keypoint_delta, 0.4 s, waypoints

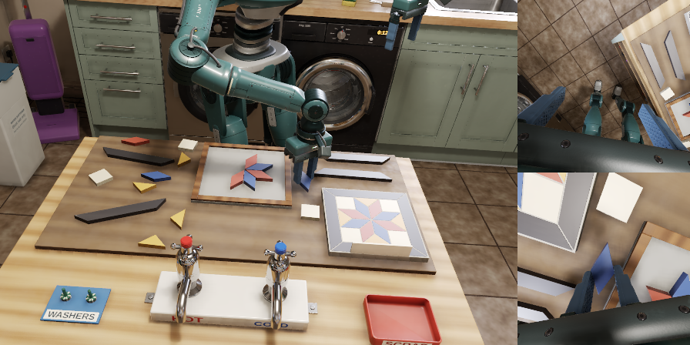R 155 695 887, 0 100 0, -86 0 -51, 30. L 423 436 1192, 0 100 0, -72 0 -69, 110. Base. Camera 1546, 3 61 79, 100 -5 0

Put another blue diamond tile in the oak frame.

R372488566492500504508500498 L500500500 B500500500
